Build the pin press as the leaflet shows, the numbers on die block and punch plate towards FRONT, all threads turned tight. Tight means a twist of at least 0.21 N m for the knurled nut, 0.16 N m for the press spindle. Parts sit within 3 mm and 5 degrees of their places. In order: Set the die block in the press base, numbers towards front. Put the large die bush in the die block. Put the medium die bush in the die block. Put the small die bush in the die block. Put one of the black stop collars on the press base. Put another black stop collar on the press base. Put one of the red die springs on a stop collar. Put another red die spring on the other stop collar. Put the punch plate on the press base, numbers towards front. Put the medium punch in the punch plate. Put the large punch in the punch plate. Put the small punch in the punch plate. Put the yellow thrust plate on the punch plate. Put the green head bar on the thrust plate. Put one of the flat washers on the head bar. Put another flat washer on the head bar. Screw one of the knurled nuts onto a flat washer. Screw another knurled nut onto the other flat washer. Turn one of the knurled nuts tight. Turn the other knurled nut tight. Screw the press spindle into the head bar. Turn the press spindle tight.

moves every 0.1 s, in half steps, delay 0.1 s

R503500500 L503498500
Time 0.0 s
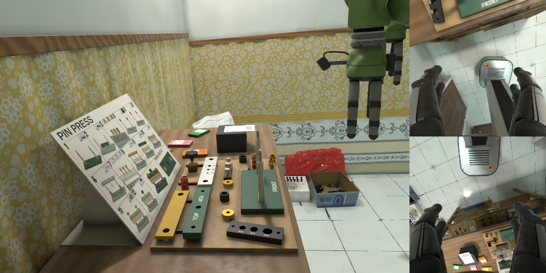C519 R619538467500600500458500409126t518426647i518574647m482574647r482426647e692497482 L576551409500600500542500591126t518574647i518426647m482426647r482574647e649507393

R503504500 L503504500
R502516501e500516500 L502516501e500518500
R500526500e500528500 L500526500e500530500
R501526498e500528500 L501524498e500528500
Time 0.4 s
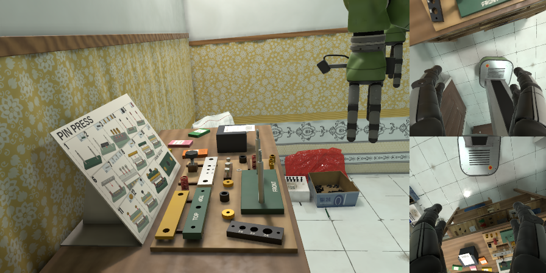C519 R620541468500600500458500409126t518426647i518574647m482574647r482426647e692499482 L576553409500600500542500591126t518574647i518426647m482426647r482574647e649509393

L501512498
hold
hold
hold
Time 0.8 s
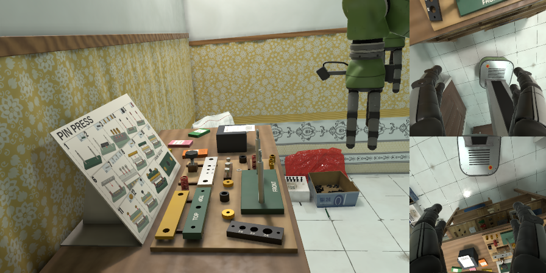C519 R619543467500600500458500409126t518426647i518574647m482574647r482426647e692502482 L576556409500600500542500591126t518574647i518426647m482426647r482574647e649512393

R502500501
Le497506500
Re500500500 Le496518502
hold
hold
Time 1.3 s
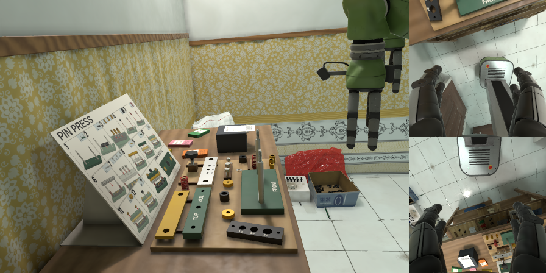C519 R619543468500600500458500409126t518426647i518574647m482574647r482426647e692502482 L576556409500600500542500591126t518574647i518426647m482426647r482574647e648514393

hold
hold
hold
B505502503
B514505509
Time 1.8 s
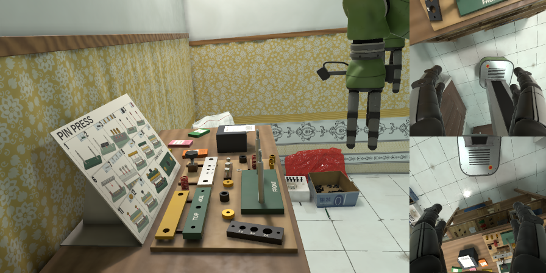C519 R619543467500600500458500409126t518426647i518574647m482574647r482426647e692502482 L576556409500600500542500591126t518574647i518426647m482426647r482574647e648515393

B524508516
L492504501 B534511522
B542514528
B548516532
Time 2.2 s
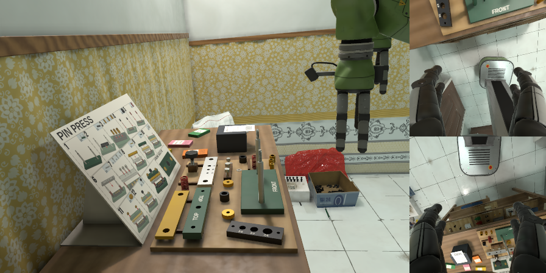C519 R606543465500600500463500407126t518426647i518574647m482574647r482426647e679502483 L566555404499600500537500593126t518574647i518426647m482426647r482574647e640515392

B552518534
B555519536
B556519537
B555519537
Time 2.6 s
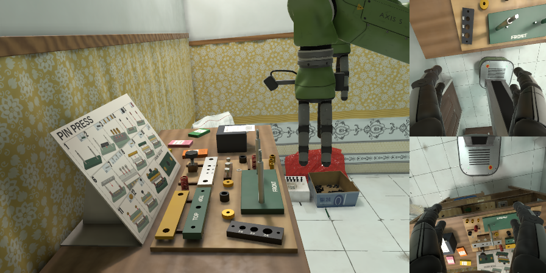C519 R577543458500600500473500404126t518426647i518574647m482574647r482426647e650502484 L544556393500600500527500596126t518574647i518426647m482426647r482574647e620515389

B552518535
B547516532
R506498499 B542514528
B534512523
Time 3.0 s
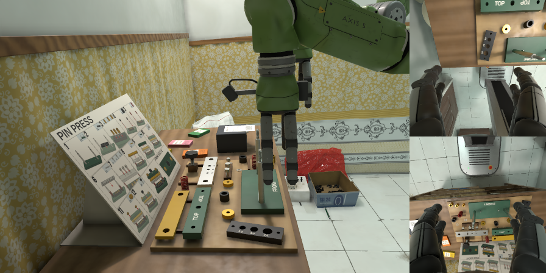C519 R551543448501600500483500401126t518426647i518574647m482574647r482426647e621502482 L524556380500600500517500599126t518574647i518426647m482426647r482574647e601515384

B525509517
B515505510
hold
hold
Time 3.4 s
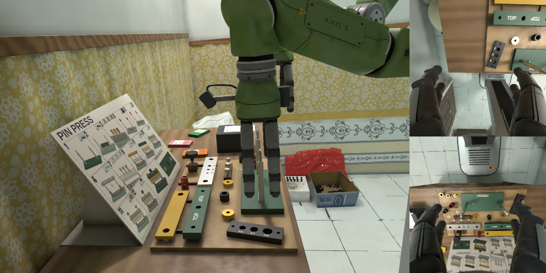C519 R540543442501600500488500401126t518426647i518574647m482574647r482426647e606502479 L517556373500600500512500599126t518574647i518426647m482426647r482574647e592514381

hold
hold
hold
hold
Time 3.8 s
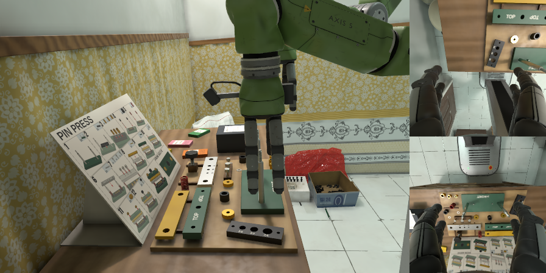C519 R542543443500600500488500401126t518426647i518574647m482574647r482426647e606502479 L518555374500600500512500599126t518574647i518426647m482426647r482574647e591515381

hold
hold
hold
R504498505 L502498501t500499500i500501500m500501500r500499500
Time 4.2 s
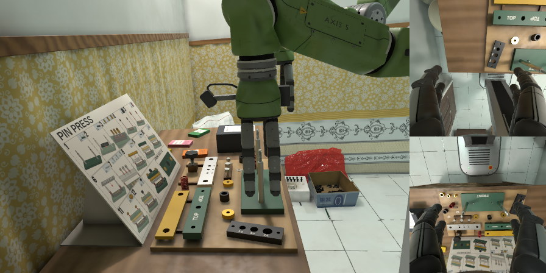C519 R541543443500600500488500401126t518426647i518574647m482574647r482426647e606502479 L517556374500600500512500599126t518574647i518426647m482426647r482574647e591515381

R494502518t500506500i500494500m500494500r500506500 L482498504t500494500i500506500m500506500r500494500
R482506534t500512500i500489500m500489500r500511500e497514498 L460500507t500488500i500512500m500512500r500488500e461488498
R470512555t500511500i500489500m500489500r500511500e492520497 L430502512500504500500t500489500i500512500m500512500r500488500e437486497
R460516575t500509499i500489499m500489499r500511499e496510499 L411504514500514500500t500491500i500511500m500511500r500489500e416496498
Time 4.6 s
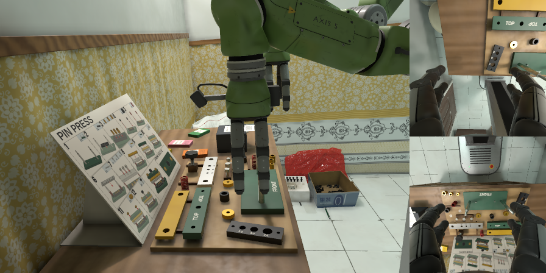C519 R539544448500600500488500401114t518435647i518565647m482565647r482435647e605503479 L511556375500600500513500599114t518565647i518435647m482435647r482565647e587513380

R455516584t500506500i500489500m500489500r500511500 L410508519499532502500t500494500i500511500m500511500r500489500
R454514586t500505500i500489500m500489500r500511500 L423514521500550503500t500495500i500511500m500511500r500489500
R456514587t500506500i500488500m500488500r500512500 L453522522500570503500t500495500i500511500m500511500r500489500
R458516587t500507500i500489500m500489500r500511500 L484528521500582503500t500493500i500511500m500511500r500489500
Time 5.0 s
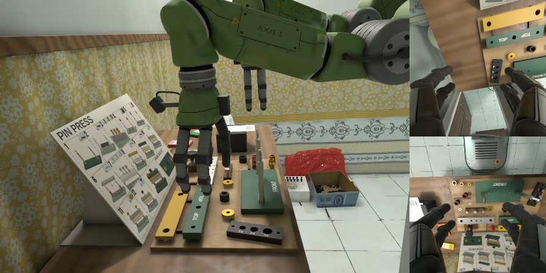C519 R528548466501600499488499401093t518443647i518552647m482552647r482448647e602505478 L493559379501600500541500591092t518557647i518448647m482448647r482552647e569513380

R458516587t500508500i500489500m500489500r500511500 L507528520500588503500t500492500i500511500m500511500r500489500
R457514585t500508500i500488500m500488500r500512500 L519530517500588503500t500491500i500512500m500512500r500488500
R456514587t500508500i500488500m500488500r500512500 L522530514502588501500t500491500i500510500m500510500r500490500
R454516586t500509500i500488500m500488500r500512500 L522532514500588500500t500491500i500505500m500505500r500495500
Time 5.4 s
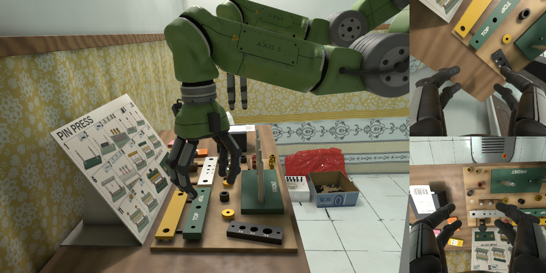C519 R518551485501600499488499401070t518453647i518539647m482539647r482461647e594505479 L494566383500600500588500548070t518547647i518461647m482461647r482539647e569518381

R454518583t500509500i500488500m500488500r500512500 L523532516500588500500t500492500i500503500m500503500r500497500
R457518578t500511500i500495500m500495500r500505500 L523530516500588500500t500499500
R469516560t500512500i500494500m500494500r500506500 L523530516500588500500t500494499i500513498m500513498r500487498
R482514537t500512500 L523530516500588500500t500498500i500501500m500501500r500499500
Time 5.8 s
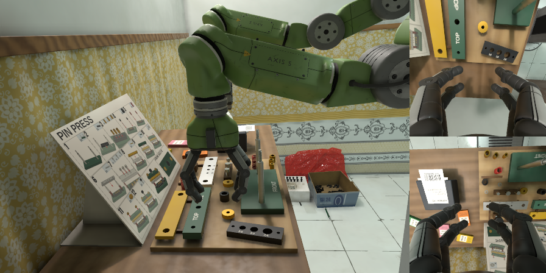C519 R508555502501600499488499401047t518465647i518528647m482528647r482472647e583506484 L499572386500600500598500483058t518540647i518465647m482465647r482535647e574523382

R495510516t500503500i500493499m500493499r500507499 L525530514500588500500t500495500
Rt500510497i500481494m500481494r500519494 L525530514500588500500
Rt500501500i500499500m500499500r500501500 L525532514500588500500
Rt500509498i500493498m500493498r500507498 L523532516500588500500
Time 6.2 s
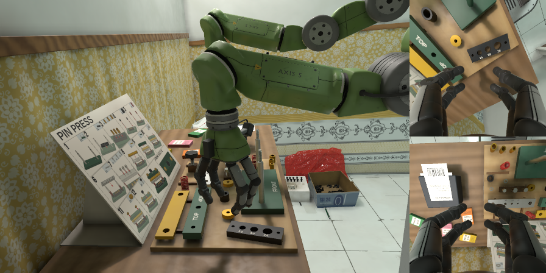C519 R507557506500600500488500401024t518476646i518516644m482516644r482484644e580507486 L504579390500600500567500425052t518535647i518467647m482467647r482533647e579527382

Rt500499502i500510503m500510503r500490503 L523530516500588500500
R500498500t500500501 L523530516500586500500
Rt500497501 L522532514500586500500
L520532513500582500500
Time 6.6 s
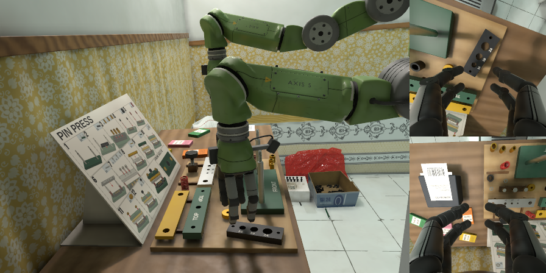C519 R507557506500600500488500401030t518477647i518522647m482522647r482478647e580507486 L508587393500600500507500400052t518534647i518466647m482466647r482534647e584530382

Ri500501500m500501500r500499500 L517530511500562500500
L512526507500542500500
L508514503500522500500
hold
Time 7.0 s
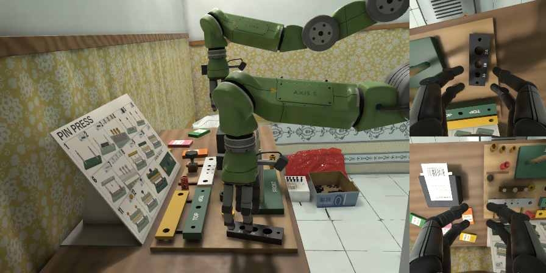C519 R507557506500600500488500401032t518476647i518524647m482524647r482476647e580507486 L511593395500600500465500406052t518534647i518466647m482466647r482534647e587531382

hold
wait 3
R504498498 L503498500
hold
L501498498
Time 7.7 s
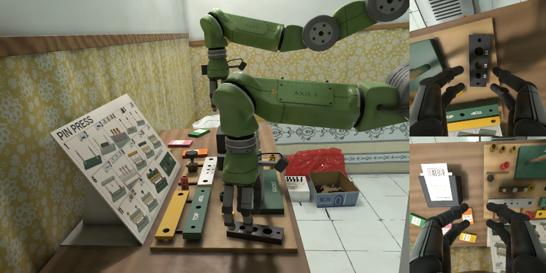C519 R507557506500600500488500401032t518476647i518524647m482524647r482476647e580507486 L511593395500600500465500406052t518534647i518466647m482466647r482534647e587531382

hold
hold
Re503492500 L500514500e497486500
L497530500e494488501
L496534499e494498501
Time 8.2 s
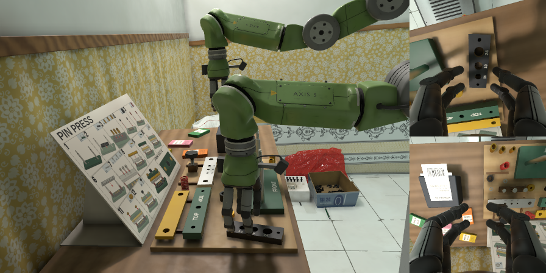C519 R507557506500600500488500401032t518476647i518524647m482524647r482476647e581506486 L511595395500600500465500406052t518534647i518466647m482466647r482534647e587530382

L498530499
L501514498
L503504500
hold
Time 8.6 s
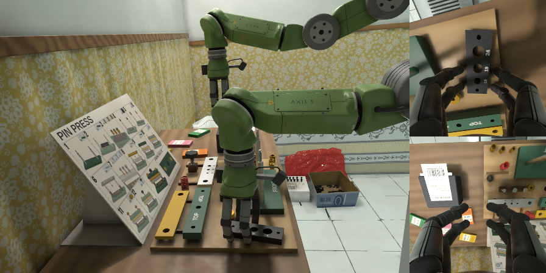C519 R507557506500600500488500401032t518476647i518524647m482524647r482476647e581506486 L510600395500600500465500406052t518534647i518466647m482466647r482534647e586530382

Lt500497500i500503500m500503500r500497500
Lt500491500i500505500m500505500r500495500
Lt500495500
Lt500494500i500505500m500505500r500495500
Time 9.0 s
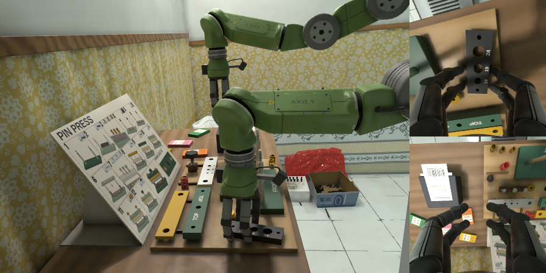C519 R507557506500600500488500401032t518476647i518524647m482524647r482476647e581506486 L510600395500600500465500406046t518529647i518467647m482468647r482532647e586530382

Lt500496500i500506500m500505500r500494500
Lt500499500m500506500
Lm500505500r500495500
Lm500501500r500499500
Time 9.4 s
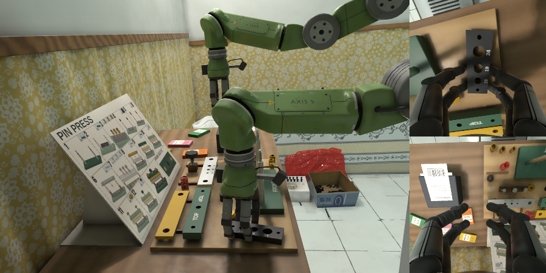C519 R507557506500600500488500401032t518476647i518524647m482524647r482476647e580506486 L510600395500600500465500406043t518527647i518469647m482473647r482527647e586530382

Li500506499
Lt500497499i500502499m500503499r500497499
Lt500489497i500513497m500515496r500485496
Lt500482494i500522492m500526491r500475491
Lt500479492i500528489m500531487r500470488
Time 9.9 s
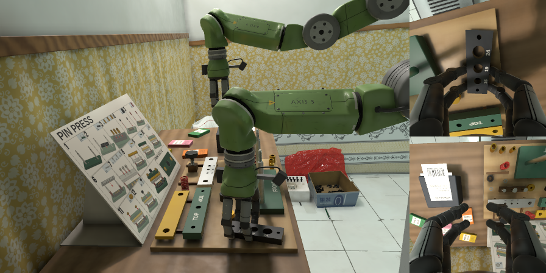C519 R507557506500600500488500401032t518476647i518524647m482524647r482476647e580506486 L510600395500600500465500406036t518526647i518474646m482474647r482526647e586530382

Lt500482494i500525491m500529489r500473490
Lt500483494i500523492m500526491r500476491
Lt500484495i500522493r500477492
Lt500485495i500521493m500524492
Lr500478492
Li500520493m500523492
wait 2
L504478498
L503454500
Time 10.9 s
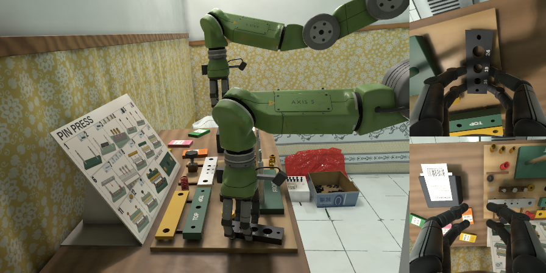C519 R507557506500600500488500401032t518476647i518524647m482524647r482476647e581506486 L511600395500600500465500407034t518525646i518475646m482475646r482525646e586530382

L495420504500494500500
L489398511500486500500
L475396529500468500500
L463408547500446500500
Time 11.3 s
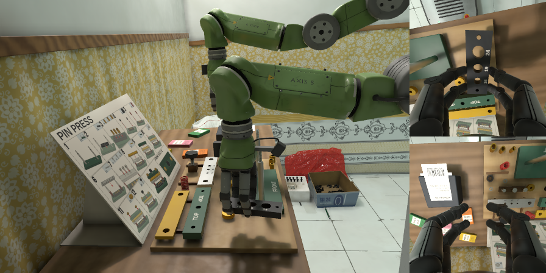C519 R507557505500600500488500401032t518476647i518524647m482524647r482476647e581506486 L509583397500600500472500404034t518525646i518475646m482475646r482525646e586528382

L455426561500426500500
L455440571500414500500
L472450572501410498500e450470529
L500454568503410500500e473478525
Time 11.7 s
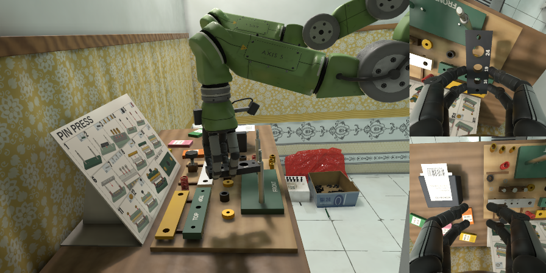C519 R507557506500600500488500401032t518476647i518524647m482524647r482476647e581506486 L500569410500600499528499404034t518525646i518475646m482475646r482525646e574522387

L534456564502410501500
L560456559502410501500
L584464552501414498500
L591474545501422498500
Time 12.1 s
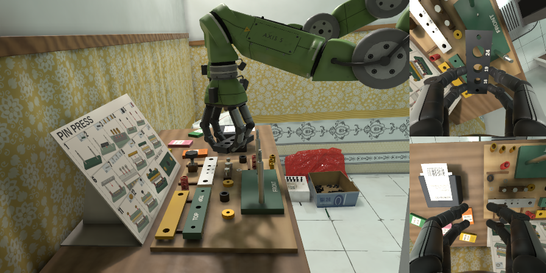C519 R507557506500600500488500401032t518476647i518524647m482524647r482476647e581505486 L509560424499600499582500443034t518525646i518475646m482475646r482525646e575517390

L583504539501434498500
L567538531501446498500
L541572516501466498500
L518594506503486500500
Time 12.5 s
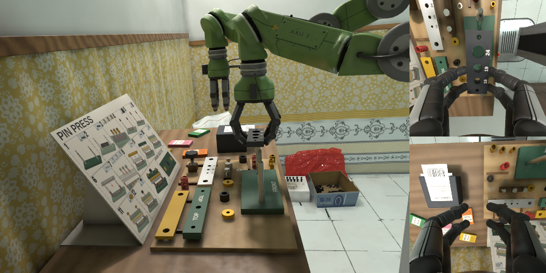C519 R507557506500600500488500401032t518476647i518524647m482524647r482476647e581505486 L525564432500600499599500485034t518525646i518475646m482475646r482525646e585514387

L504604501503496500500
L501600498
L502576497
L502550497
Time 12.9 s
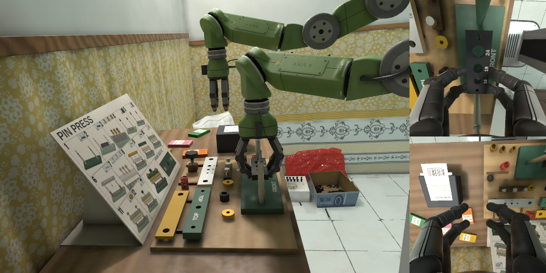C519 R507557506500600500488500401032t518476647i518524647m482524647r482476647e581505486 L526587433501600499599499489034t518525646i518475646m482475646r482525646e586521386

L501526498
L501510498
L501502498
hold
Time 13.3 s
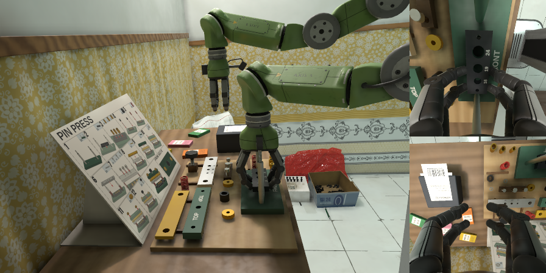C519 R507557506500600500488500401032t518476647i518524647m482524647r482476647e581505486 L526592433500600499599500489034t518525646i518475646m482475646r482525646e587523386

hold
hold
L502500497504500501500
L502506497506502499500
L502508497503502500500
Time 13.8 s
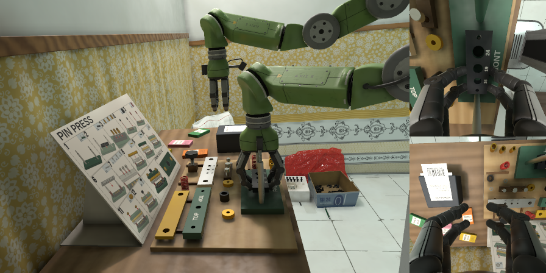C519 R507557506500600500488500401032t518476647i518524647m482524647r482476647e581505486 L526593433500600501599500488034t518525646i518475646m482475646r482525646e587523385

L501506498
hold
L503498500
hold
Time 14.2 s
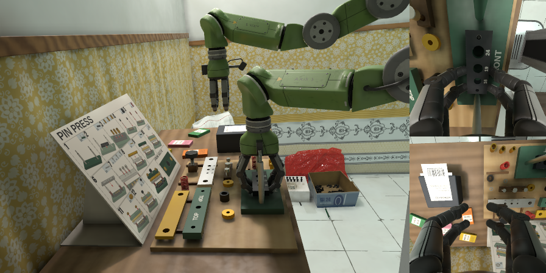C519 R507557506500600500488500401032t518476647i518524647m482524647r482476647e581505486 L526595432500600501599500488034t518525646i518475646m482475646r482525646e587523385

L501498498
hold
L501500498
L503506500t500489497i500515495m500518495r500484495
Lt500496499i500505499m500506499r500494499
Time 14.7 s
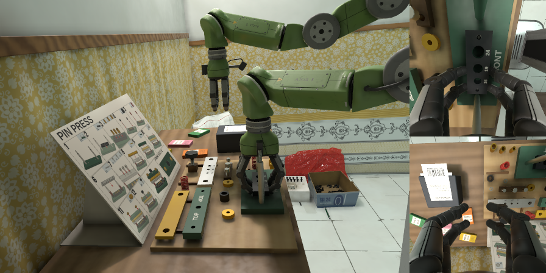C519 R507557506500600500488500401032t518476647i518524647m482524647r482476647e581505486 L526595432500600501599500488034t518525646i518475646m482475646r482525646e587523385

Lt500501500i500499500m500499500r500501500
Lt500501500i500499500r500501500
Lt500502500i500499500m500498500r500502500
Lt500502500i500498500m500498500r500502500
Lt500505500i500495500m500494500r500506500
Lt500505500i500495500m500493500r500507500
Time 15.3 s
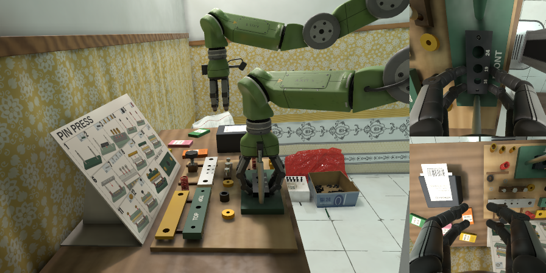C519 R507557506500600500488500401032t518476647i518524647m482524647r482476647e581505486 L526596432500600501599500488040t518528647i518472646m482472646r482527646e587523385

Lm500493500r500508500
Lm500495500r500506500
hold
hold
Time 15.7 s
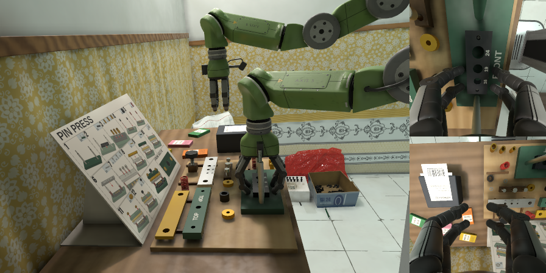C519 R507557506500600500488500401032t518476647i518524647m482524647r482476647e581505486 L526596432500600502599500488049t518533647i518467646m482466646r482534646e587523385

Lm500498501r500502501
hold
Lm500499501r500501501
hold
Lr500500501
L500498500m500499500
L500482500m500500501r500499500
L501460498m500501500
L503434500e502492497
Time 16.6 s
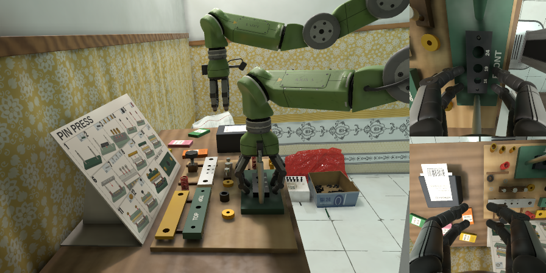C519 R507557506500600500488500401032t518476647i518524647m482524647r482476647e581505486 L526594432500600501599500488049t518533647i518467646m482465647r482535647e587523385

L501412498m500502499r500499499e500488500
L499400494
L497400488
L484410468
